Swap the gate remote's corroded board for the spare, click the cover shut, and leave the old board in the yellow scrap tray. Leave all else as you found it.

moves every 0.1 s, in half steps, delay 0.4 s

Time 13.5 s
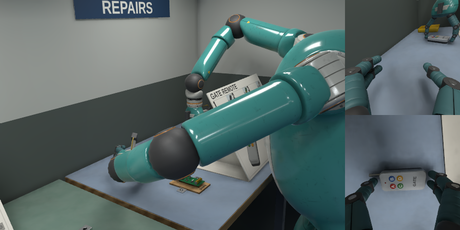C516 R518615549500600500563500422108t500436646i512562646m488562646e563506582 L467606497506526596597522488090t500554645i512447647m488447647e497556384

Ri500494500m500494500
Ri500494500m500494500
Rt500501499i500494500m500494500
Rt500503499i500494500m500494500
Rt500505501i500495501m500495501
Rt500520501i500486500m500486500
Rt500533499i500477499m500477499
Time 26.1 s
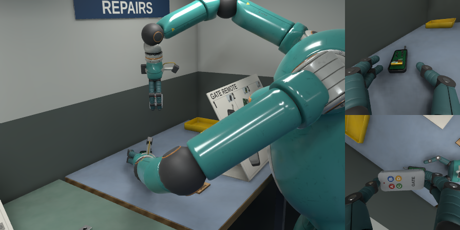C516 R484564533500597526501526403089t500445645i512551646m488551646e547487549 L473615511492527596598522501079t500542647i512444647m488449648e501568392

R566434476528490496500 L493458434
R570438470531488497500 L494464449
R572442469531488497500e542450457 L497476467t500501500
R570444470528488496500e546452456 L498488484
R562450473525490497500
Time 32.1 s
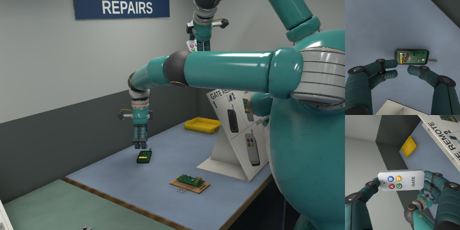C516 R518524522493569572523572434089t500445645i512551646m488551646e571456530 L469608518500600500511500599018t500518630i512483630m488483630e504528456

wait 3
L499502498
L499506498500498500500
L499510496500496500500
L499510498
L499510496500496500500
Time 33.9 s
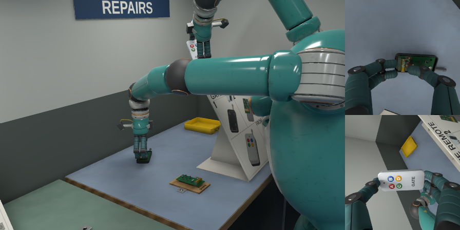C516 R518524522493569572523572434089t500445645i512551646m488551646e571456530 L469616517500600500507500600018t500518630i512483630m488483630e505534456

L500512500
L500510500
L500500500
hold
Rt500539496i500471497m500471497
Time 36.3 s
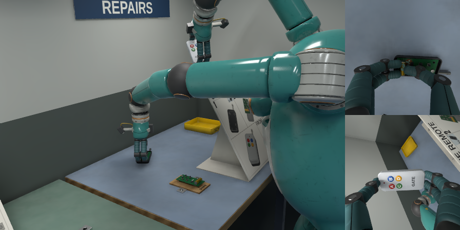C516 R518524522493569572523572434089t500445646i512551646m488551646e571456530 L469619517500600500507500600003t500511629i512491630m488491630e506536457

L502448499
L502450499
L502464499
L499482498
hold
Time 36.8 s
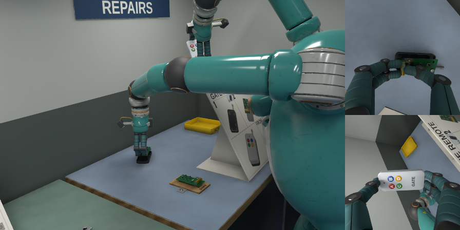C516 R518524522493569572523572434089t500445646i512551646m488551646e571456530 L469612517500600500507500600003t500511629i512491630m488491630e504532455

L500498500
hold
hold
hold
L497502499500494500500
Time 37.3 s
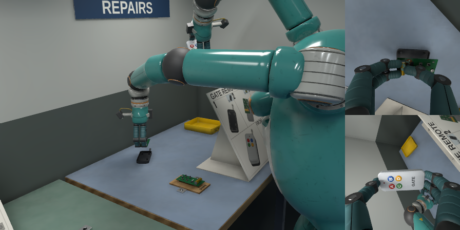C516 R518524522493569572523571434089t500445646i512551646m488551646e571456530 L469605517500600500507500600003t500511629i512491630m488491630e503526454

L494500496503486501500
L490500491503478501500
L486498486503472503500
L486498484503466503500
L485496482503464503500
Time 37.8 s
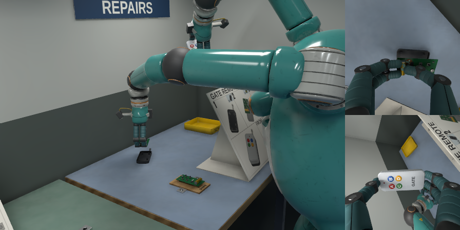C516 R518524522493569572523572434089t500445646i512551646m488551646e571456530 L469605517500600500504500600003t500511629i512491630m488491630e503526454

L485498482503464503500
L483498483503464503500
L484498485503462503500
L486498484503464503500
L486496484503464501500
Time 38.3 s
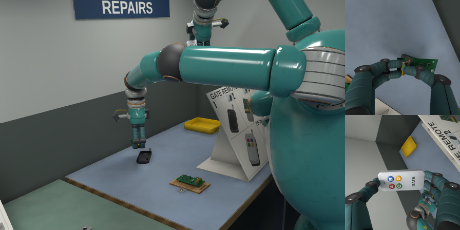C516 R518524522493569572523572434089t500445646i512551646m488551646e571456530 L465605513496600503475496597003t500511629i512491630m488491630e500524449

L484496485503464501500
L484498485501466504500
L486498486501468504500
L491498488503476501500
L493500492503484501500
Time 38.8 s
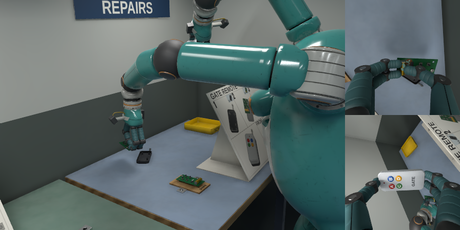C516 R518524522493569572523572434089t500445646i512551646m488551646e571456530 L461604509493600504443493582003t500511629i512491630m488491630e498521444

L497500497501492502500
hold
L500500500
hold
hold
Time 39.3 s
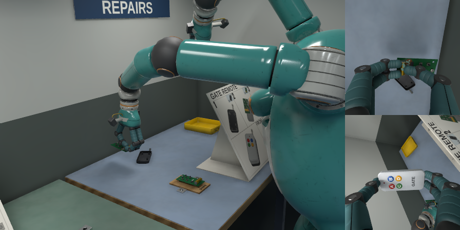C516 R518524522493569572523572434089t500445646i512551646m488551646e571456530 L458604505490599503426490567003t500511629i512491630m488491630e497519442

B500499494
B499497484
B498495472
B498492461
B498490451
B497489442
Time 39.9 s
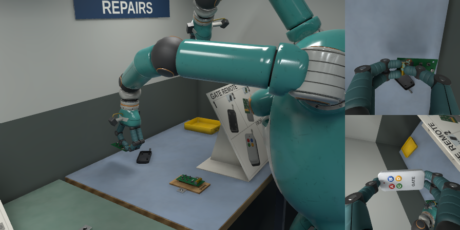C516 R519524523494569572522572434089t500445646i512551646m488551646e572456530 L458604507489599503427490568003t500511629i512491630m488491630e497519443

B496488435
B496487430
B496486426
B496486423
B495486422
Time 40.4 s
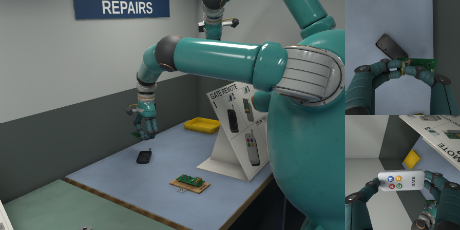C516 R534524541507569572510571431089t500445646i512551646m488551646e586456537 L472604536490599505440490580003t500511629i512491630m488491630e498519463

B495486423
B496486427
B496487432
Lt500489494i500510494m500510494 B497489438
B497490446
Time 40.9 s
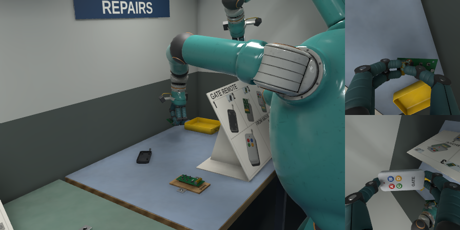C516 R565524562527569567490571431089t500445646i512551646m488551646e613456544 L504604575492599507465490593003t500511629i512491630m488491630e508519497

B498492455
B498494466
B499496477
B499498488
hold
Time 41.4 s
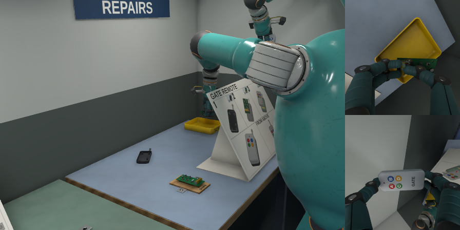C516 R595524573542569559474571435089t500445646i512551646m488551646e638456543 L538604600494599509488490599003t500511629i512491630m488491630e525519524

hold
hold
hold
hold
hold
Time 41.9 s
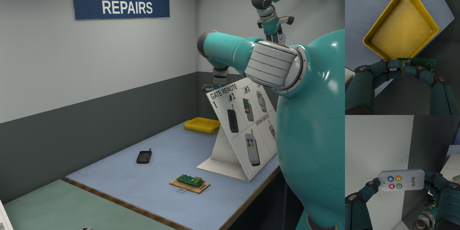C516 R602524574546569556470571437089t500445646i512551646m488551646e645456542 L547604604495599510494490599003t500511629i512491630m488491630e531519531

hold
L496500500500494500500
L494500499502488501500
L487498498503480499500
L482496500503472499500
L478498500504466500500
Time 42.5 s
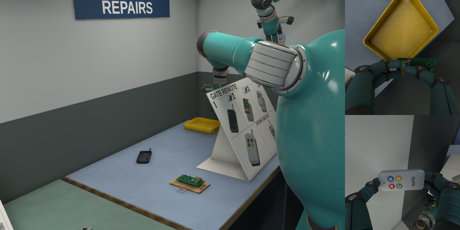C516 R602524574546569556470572437089t500445646i512551646m488551646e645456542 L547604604495599510494490599003t500511629i512491630m488491630e531519531

L479498499504464500500
L479496499504464500500
L478496500504464500500
L478498500504464502500
L479498499504464502500
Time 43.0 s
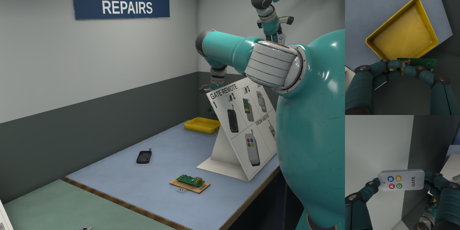C516 R602524574546569556470572437089t500445646i512551646m488551646e645456542 L543604604493599511473488596003t500511629i512491630m488491630e529518531

L479498499504464500500
L478498500504464500500
L478498500504466500500
L480498500503468499500
L485498499503476499500
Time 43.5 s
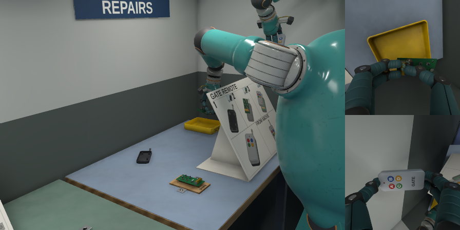C516 R602524574546569556470572437089t500445646i512551646m488551646e645456542 L537603604488599512443484580003t500511629i512491630m488491630e528516530

L491500500502486501500
L496498500502492501500
hold
hold
hold
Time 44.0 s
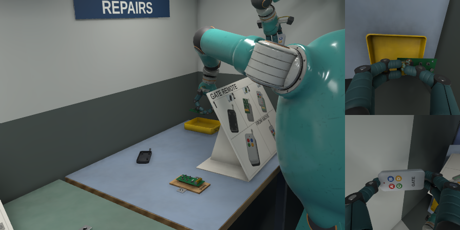C516 R602524574546569556470572437089t500445646i512551646m488551646e645456542 L532602604485598511421482559003t500511629i512491630m488491630e528515530

L503510499
L504522497
L506538496
L508550497
L508554497498500499500
L507548499
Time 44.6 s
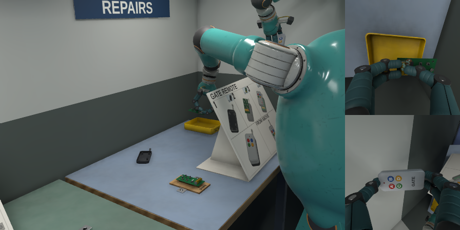C516 R602524574546569556470572437089t500445646i512551646m488551646e645456542 L531603604485598511419481556003t500511629i512491630m488491630e528515530

L505538498
L501528498
L500516500
L502510501
hold
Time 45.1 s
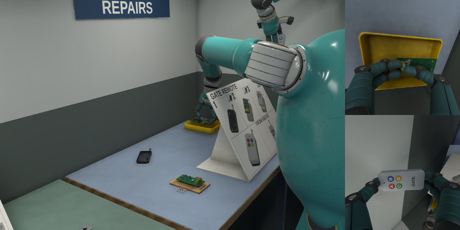C516 R602524574546569556470572437089t500445646i512551646m488551646e645456542 L533615603485598510419482556003t500511629i512491630m488491630e530524531

hold
hold
Lt500495497i500505497m500506497
L501498498t500499500i500501500m500501500
Lt500502500i500499500m500499500
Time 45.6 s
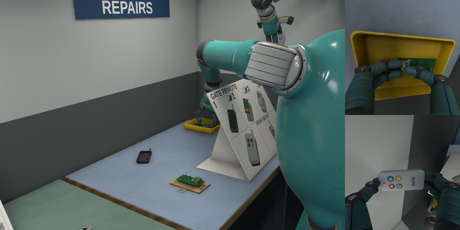C516 R602524574546569556470572437089t500445646i512551646m488551646e645456542 L533620603485598510419482556003t500511629i512491630m488491630e530527532

L500496500t500503500i500497500m500497500
L500494500t500504500i500496500m500496500
L500490500t500505500i500493500m500493500
L500480500
L500470500
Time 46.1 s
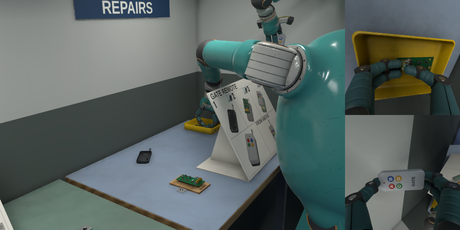C516 R602524574546569556470571437089t500445646i512551646m488551646e645456542 L533619603485598510419482556004t500512630i512491631m488491631e530526532

L502456496
L506450492t500501500
L511454485
L514464480
L515478478
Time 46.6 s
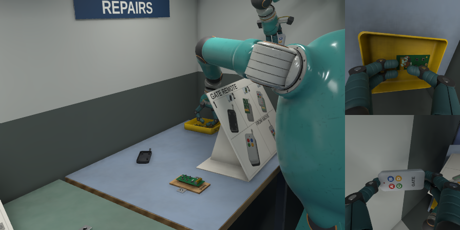C516 R602524574546569556470572437089t500445646i512551646m488551646e645456542 L534615603485598511419482556016t500517630i512484630m488484631e529523531

L513490482e502474496
L510500489
hold
hold
hold
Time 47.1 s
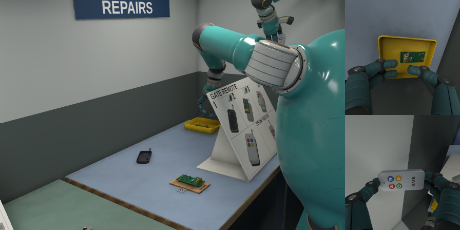C516 R602524574546569556470572437089t500445646i512551646m488551646e645456542 L537604599485598511419481556018t500518630i512483631m488483631e527512528

B500500501
B500501506
B501503515
L498500499 B501505527
B501507538
B502509547
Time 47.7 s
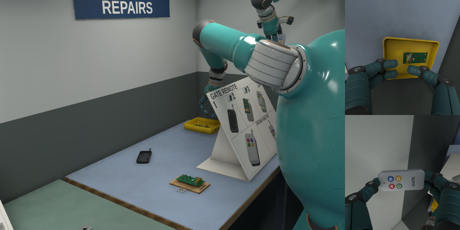C516 R602524574546569556470572437089t500445646i512551646m488551646e645456542 L538604597485598510419482556018t500518630i512483631m488483631e527510528

B502510556
B502512563
B503513570
B503513573
B502514577
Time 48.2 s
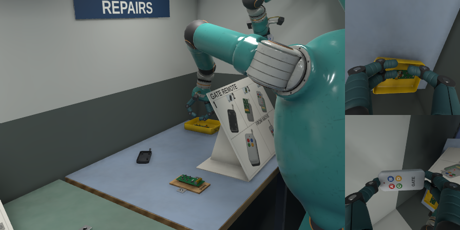C516 R588524571539569561478571434089t500445646i512551646m488551646e634456544 L521604586484598509413482546018t500518630i512483631m488483631e518510517

B502514577
B502514577
B503514575
B503513571
B502512565
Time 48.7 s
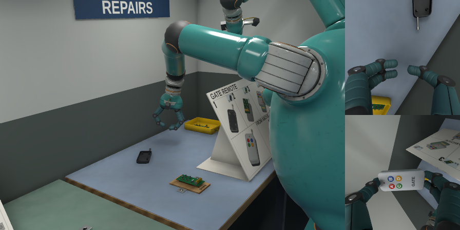C516 R556524557522569569496571430089t500445646i512551646m488551646e608456543 L487604555482598504404482522018t500518630i512483631m488483631e503510487

B502511558
L503498501498500501500 B502510551
B501508542
B501505532
B501503520
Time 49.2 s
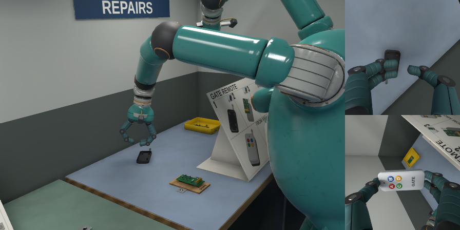C516 R528524534502569573515572432089t500445646i512551646m488551646e581456536 L463604513482598499402482495018t500518630i512483631m488483631e497510452

B501502509
hold
hold
hold
L513498496499506498500
